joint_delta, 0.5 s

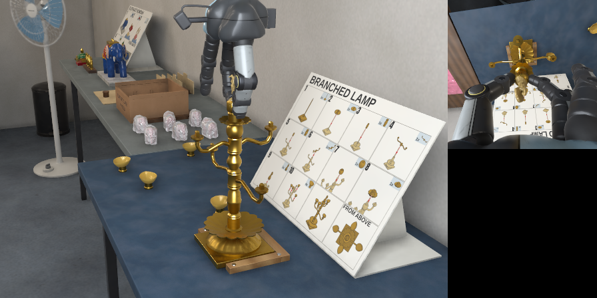R joints 29 29 35 111 -23 46 -62, 663 -14 287, 1 0 -100, 16 99 0, 22, tips 0 -25 176, 30 103 173, 0 20 177, -30 103 172. Torso joints 573. Base. Camera 293 -820 522, 37 86 -34, 92 -39 1

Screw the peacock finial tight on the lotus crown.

R385471355500593485984486t500510497i500492503m500488495r500492504 B500500500
